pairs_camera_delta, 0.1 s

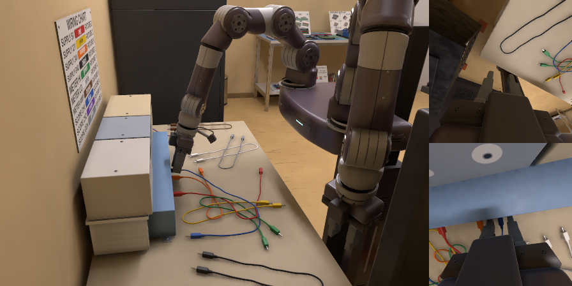R -128 79 1141, -28 89 37, -17 -42 89, 30. L 260 188 684, 6 80 59, -55 -47 69, 32. Base. Camera 1415, 1 -90 -43

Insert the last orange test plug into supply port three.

R: position x=+7 y=-13 z=-4 rotation rx=+0.1 ry=+0.5 rz=+0.2 | L: position x=+0 y=+0 z=+0 rotation rx=+0.0 ry=+0.0 rz=+0.1
